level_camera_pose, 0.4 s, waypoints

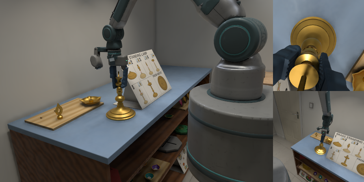R -108 288 1023, 0 100 0, -94 0 35, 31. Base. Camera 439, -1 30 95, 100 3 0
R473572506500600500406500535031 B500500500

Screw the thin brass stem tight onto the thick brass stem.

R472572504500600500401500490042
